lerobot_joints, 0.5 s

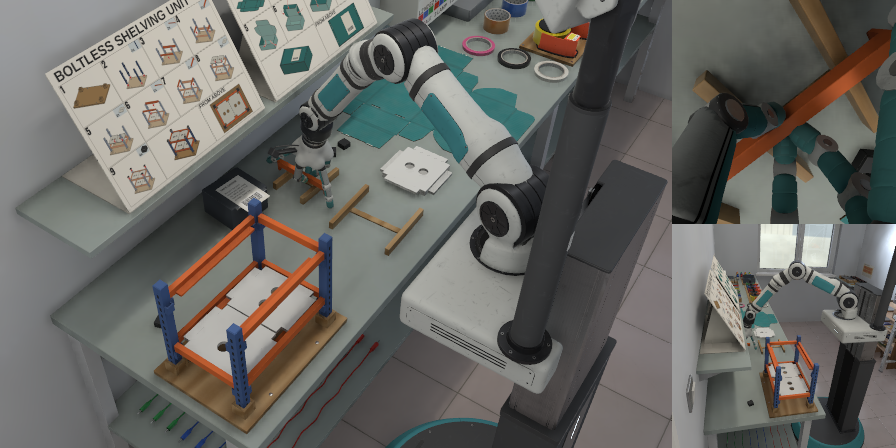R joints 18 59 85 -8 22 82, 687 -213 46, 23 -13 -96, -6 -99 12, 7, tips 0 -12 146, 100 -33 140, 6 9 146, -6 9 146, -98 -32 141. Torso joints 824. Base. Camera -273 1051 1417, 41 -59 -70, -82 -57 1
{"j1.pos": 17.7, "j2.pos": 58.8, "j3.pos": 84.6, "j4.pos": -7.9, "j5.pos": 21.7, "j6.pos": 82.0, "grip.pos": 4, "thumb_x.pos": 0.0, "thumb_y.pos": -12.4, "thumb_z.pos": 145.8, "index_x.pos": 100.1, "index_y.pos": -32.8, "index_z.pos": 139.8, "middle_x.pos": 6.2, "middle_y.pos": 9.4, "middle_z.pos": 145.7, "ring_x.pos": -5.7, "ring_y.pos": 9.2, "ring_z.pos": 145.9, "little_x.pos": -98.0, "little_y.pos": -31.9, "little_z.pos": 140.8, "t1.pos": 824.5, "forward.pos": 0.0, "left.pos": 0.0, "turn_left.pos": 0.0}

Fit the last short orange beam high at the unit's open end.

{"j1.pos": 17.6, "j2.pos": 56.1, "j3.pos": 85.7, "j4.pos": -7.4, "j5.pos": 23.3, "j6.pos": 81.5, "grip.pos": 7, "thumb_x.pos": 0.0, "thumb_y.pos": 15.1, "thumb_z.pos": 125.4, "index_x.pos": 100.5, "index_y.pos": -32.7, "index_z.pos": 139.9, "middle_x.pos": -5.8, "middle_y.pos": -9.6, "middle_z.pos": 129.6, "ring_x.pos": 6.3, "ring_y.pos": -11.8, "ring_z.pos": 128.9, "little_x.pos": -92.4, "little_y.pos": -30.0, "little_z.pos": 143.9, "t1.pos": 824.4, "forward.pos": 0.0, "left.pos": -0.3, "turn_left.pos": 0.0}
